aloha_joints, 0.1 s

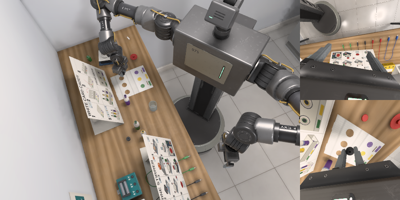R joints 91 90 -122 135 -67 -21 30, 233 -478 104, -1 0 -100, -99 -16 1, 24. L joints 132 37 -124 134 -63 19 125, 399 259 327, 0 0 -100, 83 55 0, 110. Torso joints 853. Base. Camera 719 159 1338, -31 -28 -91, -57 82 -6
[2.305, 0.649, -2.162, 2.344, -1.103, 0.335, 2.185, 1.00, 1.585, 1.579, -2.135, 2.348, -1.168, -0.367, 0.531, 0.22, 0.853, 0.000, 0.000, 0.000]

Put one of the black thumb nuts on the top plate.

[2.304, 0.648, -2.162, 2.343, -1.104, 0.335, 2.184, 1.00, 1.583, 1.759, -2.081, 2.242, -1.172, -0.302, 0.139, 0.00, 0.853, 0.000, 0.000, 0.000]
